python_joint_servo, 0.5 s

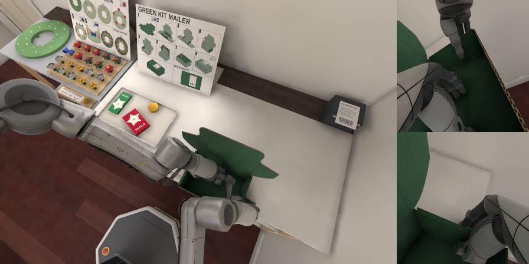R joints 1 21 -21 102 -12 -90 119, 521 -366 31, 33 18 -93, 3 -98 -18, 5, tips 17 40 132, 24 61 134, 6 62 134, -11 64 130. L joints 69 4 -111 69 47 -17 38, 537 -218 19, 1 -1 -100, -24 97 -1, 65, tips 12 -10 134, 24 -92 135, 7 -92 135, -11 -92 131. Torso joints 924. Base. Camera 428 -275 728, 34 23 -91, 47 -88 -4
right.servo_j([0.016, 0.368, -0.359, 1.786, -0.201, -1.567, 2.071])
right.gripper.move(0.005)
right.move_thumb(0.017, 0.040, 0.132)
right.move_index(0.024, 0.061, 0.134)
right.move_middle(0.006, 0.062, 0.134)
right.move_ring(-0.011, 0.064, 0.130)
left.servo_j([1.211, 0.071, -1.931, 1.212, 0.826, -0.293, 0.656])
left.gripper.move(0.065)
left.move_thumb(0.012, -0.010, 0.134)
left.move_index(0.024, -0.092, 0.135)
left.move_middle(0.007, -0.092, 0.135)
left.move_ring(-0.011, -0.092, 0.131)
torso.move(0.924)
base.move(0.000, 0.000, 0.000)

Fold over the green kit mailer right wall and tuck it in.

right.servo_j([0.054, 0.351, -0.518, 1.637, -0.501, -1.622, 2.163])
right.gripper.move(0.000)
right.move_thumb(0.013, 0.065, 0.121)
right.move_index(0.022, 0.044, 0.127)
right.move_middle(0.006, 0.053, 0.130)
right.move_ring(-0.011, 0.063, 0.130)
left.servo_j([1.192, 0.065, -1.933, 1.190, 0.824, -0.278, 0.651])
left.gripper.move(0.068)
left.move_thumb(0.012, -0.009, 0.135)
left.move_middle(0.007, -0.094, 0.136)
